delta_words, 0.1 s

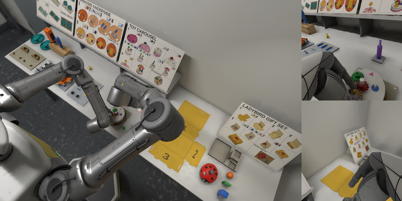R 28 871 473, 17 87 46, 95 -3 -30, 12, tips 15 31 134, 16 71 136, 7 47 80, -11 44 71. L -205 1142 497, 42 89 16, 37 -1 -93, 5, tips 16 -35 134, 17 -63 135, 7 -48 69, -11 -46 61. Base. Camera 2015, 4 88 48, 100 -4 0

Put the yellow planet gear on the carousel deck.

R right 0 close 1t500499500i500499500m500500500r500500499 L right 0 close 5t499495498i500503499m500500503r499501503 B500500500
